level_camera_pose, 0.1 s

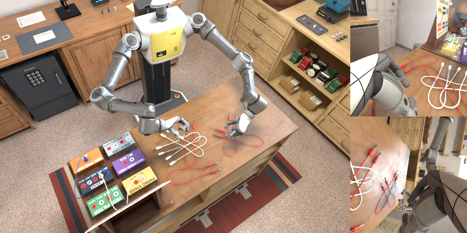R 76 1095 623, 75 56 -34, 42 0 91, 12, tips 17 31 122, 18 71 124, 7 47 80, -11 43 71. L 303 1186 698, -67 74 9, 14 1 99, 12, tips 16 -31 122, 18 -71 124, 7 -47 80, -11 -43 71. Base. Camera 1288, 1 83 55, 100 -2 0
R519774406575556466542500591012t500500500i500500500m500500500r500500500 L576797424433574509514501599012t500500500i500500500m500500500r500500500 B500500500

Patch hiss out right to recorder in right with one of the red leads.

R521776404575556465543500590012t501500500i499501499r500501500 L585803430435574516523500597012m499500500
